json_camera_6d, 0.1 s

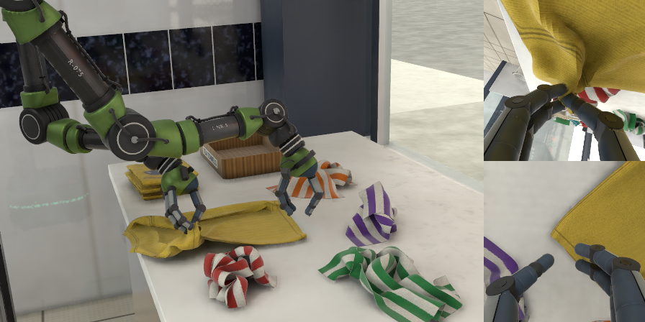R 141 116 1497, 5 95 30, -92 -8 39, 26, tips 0 -22 145, 12 21 147, -12 21 146. L -121 148 1417, 25 86 -45, 88 0 48, 0, tips 0 5 146, 12 -6 146, -12 -5 147. Base. Camera 644, -5 -95 -30
{"right": {"position": [0.141, 0.116, 1.497], "rotation": [-0.390, 0.298, -0.871, -0.919, -0.076, 0.386], "gripper": 0.026, "thumb": [0.000, -0.022, 0.145], "index": [0.012, 0.021, 0.147], "middle": [-0.012, 0.021, 0.146]}, "left": {"position": [-0.121, 0.148, 1.417], "rotation": [-0.413, 0.512, 0.753, 0.877, -0.001, 0.481], "gripper": 0.000, "thumb": [0.000, 0.005, 0.146], "index": [0.012, -0.006, 0.146], "middle": [-0.012, -0.005, 0.147]}, "base": [0.000, 0.000, 0.000]}

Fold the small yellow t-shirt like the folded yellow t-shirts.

{"right": {"position": [0.140, 0.122, 1.497], "rotation": [-0.390, 0.299, -0.871, -0.919, -0.076, 0.386], "gripper": 0.026, "thumb": [0.000, -0.023, 0.145], "index": [0.012, 0.021, 0.147], "middle": [-0.012, 0.021, 0.146]}, "left": {"position": [-0.120, 0.148, 1.417], "rotation": [-0.413, 0.512, 0.753, 0.877, -0.001, 0.481], "gripper": 0.000, "thumb": [0.000, -0.021, 0.130], "index": [0.012, 0.012, 0.137], "middle": [-0.012, 0.016, 0.136]}, "base": [0.000, 0.000, 0.000]}
